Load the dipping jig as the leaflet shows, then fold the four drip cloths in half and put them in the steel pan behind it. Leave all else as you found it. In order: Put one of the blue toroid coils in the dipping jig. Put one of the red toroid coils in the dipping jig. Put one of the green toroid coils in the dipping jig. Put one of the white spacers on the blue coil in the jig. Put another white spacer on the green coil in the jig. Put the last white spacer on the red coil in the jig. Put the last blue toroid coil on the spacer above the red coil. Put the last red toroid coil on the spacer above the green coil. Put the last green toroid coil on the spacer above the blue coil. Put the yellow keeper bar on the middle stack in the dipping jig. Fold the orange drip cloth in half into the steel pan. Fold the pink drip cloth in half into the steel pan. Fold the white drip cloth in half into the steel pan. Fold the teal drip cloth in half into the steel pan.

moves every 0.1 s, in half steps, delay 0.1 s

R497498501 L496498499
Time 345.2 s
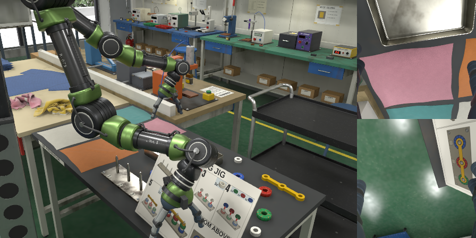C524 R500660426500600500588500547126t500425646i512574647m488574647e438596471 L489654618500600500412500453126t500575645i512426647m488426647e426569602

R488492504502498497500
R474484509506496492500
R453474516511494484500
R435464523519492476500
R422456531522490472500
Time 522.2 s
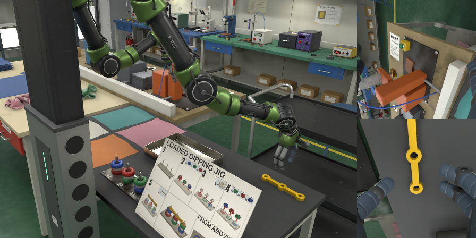C524 R610670530500600499422499437056t500463645i512536646m488536647e517582504 L507612670555567550451574455126t500575645i512426647m488426647e421589598

R503496499500502500500
hold
hold
hold
R496502499 L497502501
R496514499e502516501 L497514501e503514502
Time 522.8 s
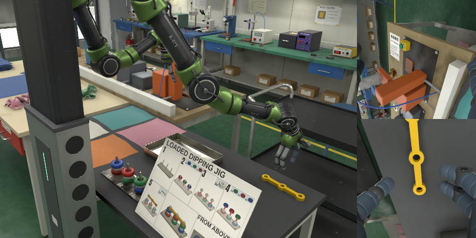C524 R612669530500600499421499439056t500463645i512536646m488536647e519581505 L506611670555567550451574455126t500575645i512426647m488426647e421589598

R496530499e502534501 L497532501e503534502
R497550501e503548502 L496552499e502550501
R497562501e508550503 L498564499e500556500
R499562502e508550503 L498564499e500556500
R498558499e506552502 L498560499e502554501
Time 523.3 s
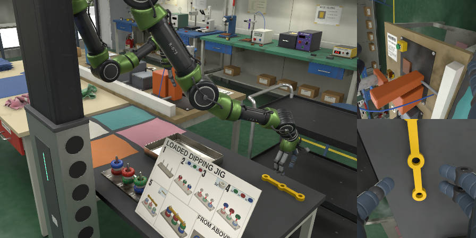C524 R611677530500600499421499439056t500463645i512536646m488536647e519587505 L506619670555567550451574455126t500575645i512426647m488426647e421596598

R498554499e504552501 L497556501e502554501
R498548499e502554501 L496550499e503554502
R497536501e496554499 L496536499e505548503
hold
hold
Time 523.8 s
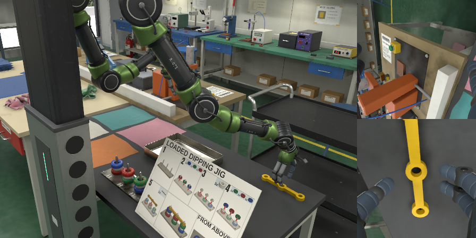C524 R611688530500600499421499439056t500463645i512536646m488536647e519599505 L506631670555567550451574455126t500575645i512426647m488426647e421607598

hold
hold
hold
R498502499
R498506499
R498510499
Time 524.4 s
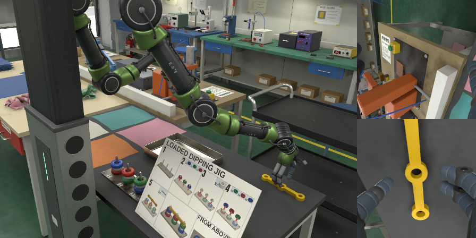C524 R611690531500600499421499439056t500463645i512536646m488536647e518601505 L506631670555567550451574455126t500575645i512426647m488426647e421609598

R497512501
R497512501
R497512501
R497512501
R497512501
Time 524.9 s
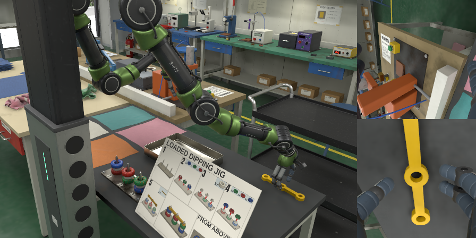C524 R611693531500600499421499439056t500463645i512536646m488536647e520600505 L506631670555567550451574455126t500575645i512426647m488426647e421609598

R499514502501500498500
R499514502
R497512501
R498508499
hold
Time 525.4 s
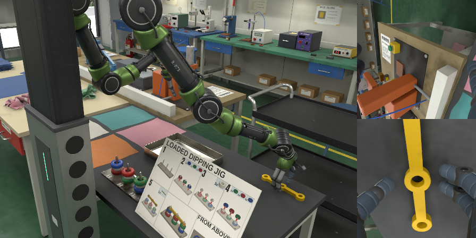C524 R611696531500600500421500439056t500463645i512536646m488536647e522599506 L506631670555567550451574455126t500575645i512426647m488426647e421609598

hold
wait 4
R496496499
hold
hold
R497496501
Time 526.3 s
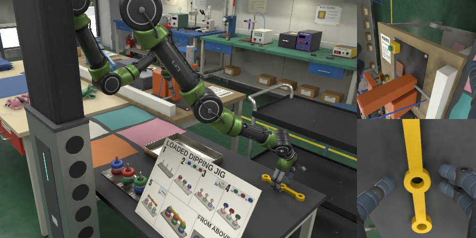C524 R611696531500600500421500439056t500463645i512536646m488536647e523598505 L506631670555567550451574455126t500575645i512426647m488426647e421609598

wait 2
Rt500505500i500495500m500495500
hold
Ri500495500m500495500
Rt500505500i500495500m500495500
Ri500495500m500495500
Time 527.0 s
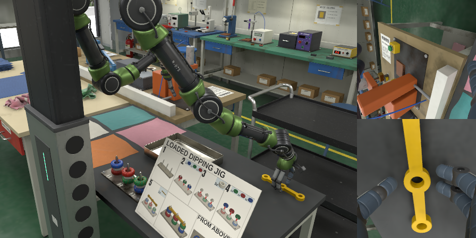C524 R611696531500600500421500439047t500467645i512532646m488532647e523598506 L506631670555567550451574455126t500575645i512426647m488426647e421609598

Rt500504500i500495500m500495500
Rt500504500i500495500m500495500
Rt500504500i500495500m500495500
Rt500504500i500495500m500495500
Rt500504500i500495500m500495500
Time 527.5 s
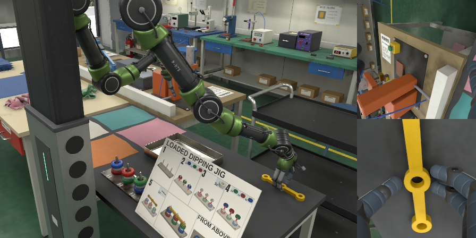C524 R611696531500600500421500439034t500473645i512525646m488524647e523598506 L506631670555567550451574455126t500575645i512426647m488426647e421609598

Rt500504500i500495500m500495500
Rt500504500i500495500m500499500
Rt500499500i500499500m500499499
Rt500505498i500496498m500495498
Rt500511496i500492497m500490497
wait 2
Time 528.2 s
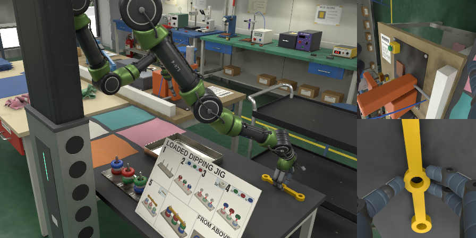C524 R611696531500600500421500439025t500478645i512519646m488520646e523598506 L506631670555567550451574455126t500575645i512426647m488426647e421609598

hold
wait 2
R497494501 L497496501
R497482501e503484502 L497486501e503486502
R497466501e504466501 L497468501e503468502
R497446501e502452501 L497450501e503452502
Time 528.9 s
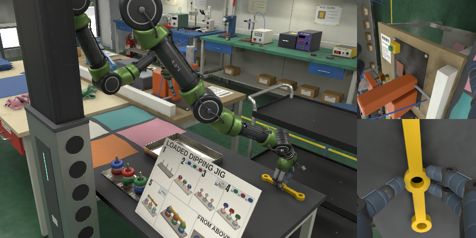C524 R611695531500600500421500439025t500478645i512519646m488520646e522598506 L506630670555567550451574455126t500575645i512426647m488426647e421609598

R496432499e496450499 L496436499e505444503
R496430499t500510497i500492497m500490497e496448499 L497434498e505442503
R496434499t500512496i500491497m500489497e499446502 L498436499e505442503
R498440499t500514495i500489496m500488496e504442501 L498442499e503444502
R497444501m500488496e506442502 L497448501e503444502
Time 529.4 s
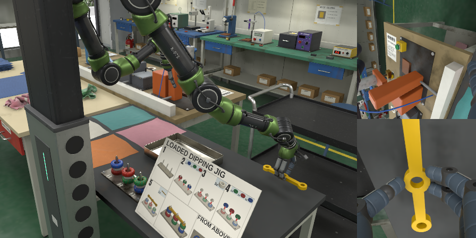C524 R611682531500600500421500439024t500478644i512519646m488520646e521589505 L506618670555567550451574455126t500575645i512426647m488426647e421598598

R497454501e515436503 L497458501e500446500
R496470499e517448504 L497474501e498460499
Re515468503
L496496499
hold
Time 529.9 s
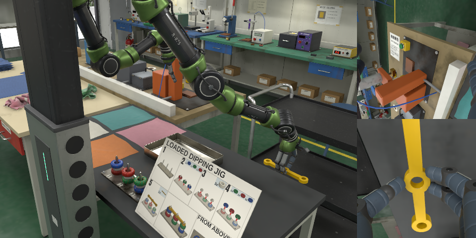C524 R611676531500600500421500439024t500478644i512519646m488520646e523578506 L506612670555567550451574455126t500575645i512426647m488426647e421589598

hold
R490488500500492500500
R480480501500484500500
R464472502500474500500
R452468503499464502500
R443468505499458502500
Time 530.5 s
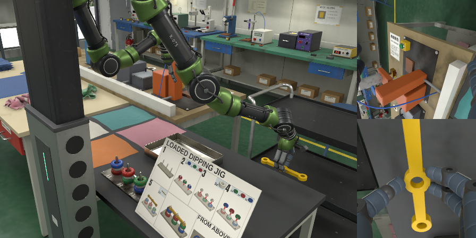C524 R608673531500600500427500431024t500478644i512519646m488520646e519581505 L507611670555567550451574455126t500575645i512426647m488426647e421588598

R439472504499456502500
R433478505499456502500
R431484506500456500500
R425488507500454500500
R422492507500454500500
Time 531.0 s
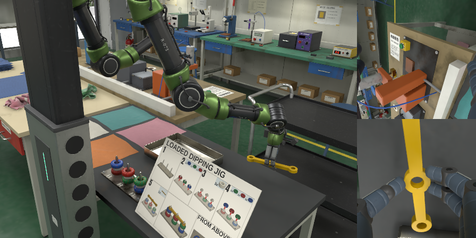C524 R595669532500600499452499412024t500478644i512519646m488520646e507587502 L506611670555567550451574455126t500575645i512426647m488426647e421588598

R419494508499454502500
R418496506499456502500
R418496506501456503500
R417498508502456501500
R417498508502456501500
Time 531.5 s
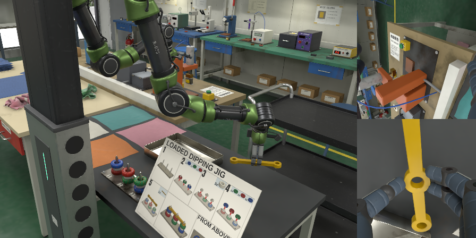C524 R579668534500600498483498402024t500478644i512519646m488520646e495591500 L506611670555567550451574455126t500575645i512426647m488426647e421588598

R417498508500456500500
R418498506499456502500
R416498505499456502500
R416498505499454502500
R416498505500454500500
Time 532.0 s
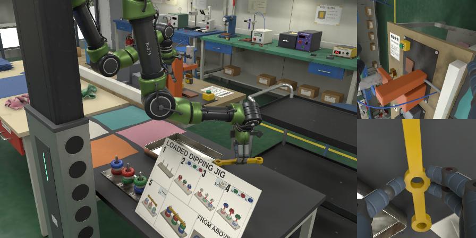C524 R562668535500600498514498401024t500478644i512519646m488520646e483593499 L506611671555567550451574455126t500575645i512426647m488426647e421588598

R416498505500454500500
R416498505499456502500
R416498505499456502500
R416498505499456502500
R414498504501456503500
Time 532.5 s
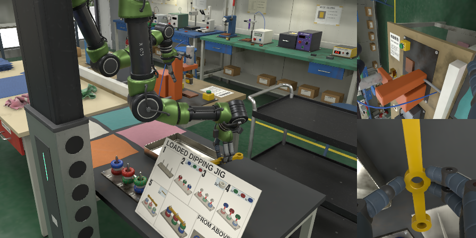C524 R545668536501600497545497411024t500478644i512519646m488520646e473594496 L506611671555567550451574455126t500575645i512426647m488426647e421588598

R414498504501456503500
R414498504501456503500
R414500504500456500500
R416500503500456500500
R416500503500454500500
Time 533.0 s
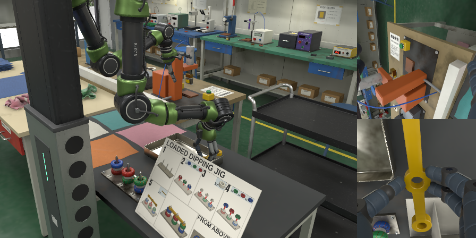C524 R528668538501600498571498430024t500478644i512519646m488520646e463594492 L506611671555567550451574455126t500575645i512426647m488426647e421588598

R417498504499454502500
R416500503499454502500
R418498502501456503500
R417500501501456503500
R417498501501456503500
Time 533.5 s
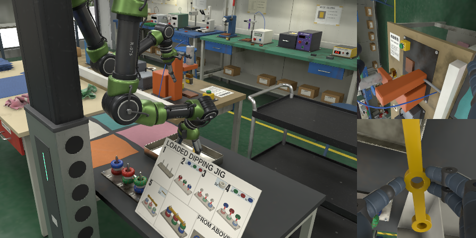C524 R511668538501600498590498456024t500478644i512519646m488520646e456592486 L506611671555567550451574455126t500575645i512426647m488426647e421588598

R417498501500456500500
R420498500500456500500
R420498500502456501500
R420500500501456503500
R420498500501456503500
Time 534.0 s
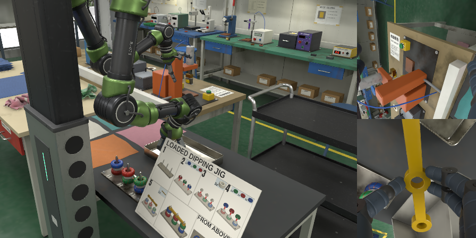C524 R494668539502600498599498487024t500478644i512519646m488520646e453591478 L506611671555567550451574455126t500575645i512426647m488426647e421588598

R421500499501454503500
R421498499502454501500
R421498499502456501500
R422498497501456503500
R422498497501456503500
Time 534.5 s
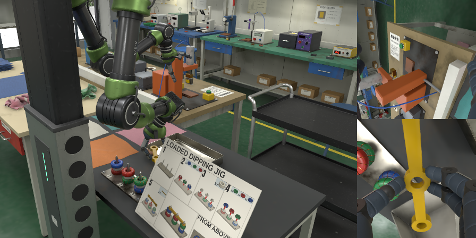C524 R478668539502600499598499519024t500478644i512519646m488520646e457589469 L506611671555567550451574455126t500575645i512426647m488426647e421588598

R423500495501456503500
R423500495502456501500
R423500495501456503500
R423500495501456503500
R423498495501456503500
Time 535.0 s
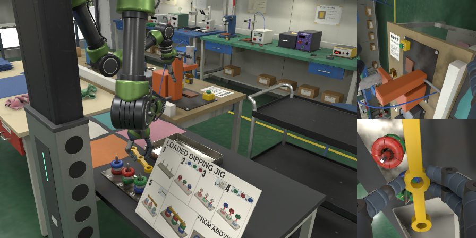C524 R462669538501600499587499549024t500478644i512519646m488520646e467589465 L506611671555567550451574455126t500575645i512426647m488426647e421588598

R435498496501462503500
R449498496502472501500
R470498498502484501500
Rt500513496m500487495
hold
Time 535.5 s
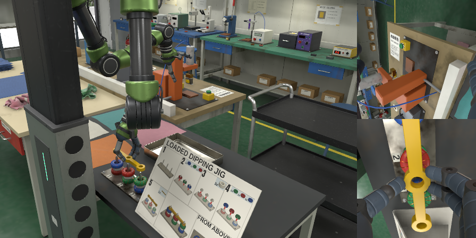C524 R451669538501600500574499567024t500478644i512519646m488520646e475590467 L506611671555567550451574455126t500575645i512426647m488426647e421588598

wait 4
R501500498
hold
hold
hold
R498500499
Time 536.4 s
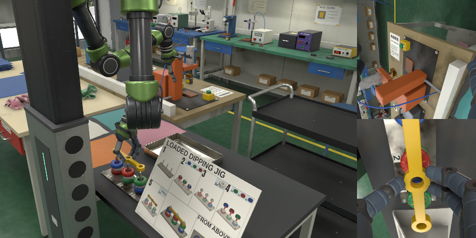C524 R451669538500600500574500567024t500478644i512519646m488520646e475590467 L506611671555567550451574455126t500575645i512426647m488426647e421588598

R497504498
R497508498
R497512498499498502500
R498514499
R498514499
R498514499
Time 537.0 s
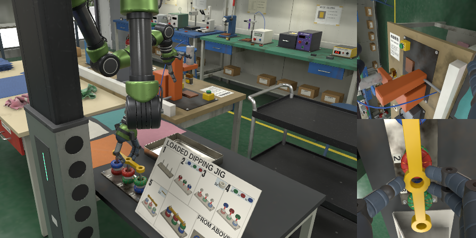C524 R451671538500600500574500568024t500478644i512519646m488520646e475590468 L506611671555567550451574455126t500575645i512426647m488426647e421588598

R498514499
R498512499
R498512499
R498514499
R498514499
